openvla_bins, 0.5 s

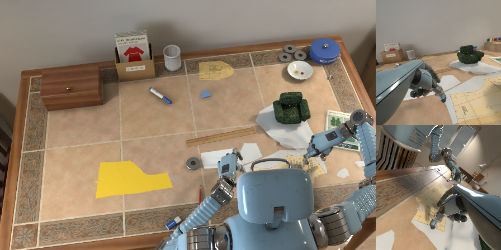R 522 143 1744, 4 64 77, -97 21 -12, 27, tips 17 53 128, 16 124 127, 7 69 82, -9 63 71, -21 61 62. L 218 163 1725, 56 34 75, 12 87 -48, 20, tips 17 -58 128, 16 -121 127, 7 -69 82, -9 -63 72, -20 -61 63. Camera 1575, -4 -57 -82

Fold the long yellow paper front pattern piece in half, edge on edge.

128 128 128 128 128 128 64 128 128 128 128 128 128 128 128 128 128 128 128 128 128 128 135 128 127 128 128 128 48 128 128 128 128 128 128 128 128 128 128 128 128 128 128 128
